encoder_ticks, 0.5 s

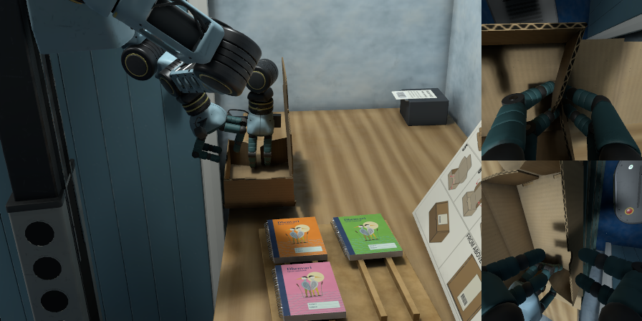R joints 53 1 -114 98 23 -86 -52, 303 63 77, 46 0 -89, -86 23 -45, 37, tips 19 -26 111, 19 27 111, -19 25 110, -19 -26 111. L joints 6 11 -30 89 10 -93 -73, 384 149 18, -4 7 -100, 20 98 6, 0, tips 19 -2 124, 19 -16 131, -19 -5 130, -19 8 131. Torso joints 870. Base. Camera 189 -1175 610, 10 91 -40, 99 -13 -5
2656,2064,751,3168,2309,1067,1455,37,19,-26,111,19,27,111,-19,25,110,-19,-26,111,2121,2171,1710,3056,2162,991,1222,0,19,-2,124,19,-16,131,-19,-5,130,-19,8,131,870,0,0,2048

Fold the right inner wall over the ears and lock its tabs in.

2678,2229,830,3372,2325,1018,1589,37,19,-26,111,19,27,111,-19,26,111,-19,-26,112,2126,2165,1704,3029,2158,1004,1223,0,19,-16,113,19,-12,131,-19,8,124,-19,-9,124,869,0,0,2048
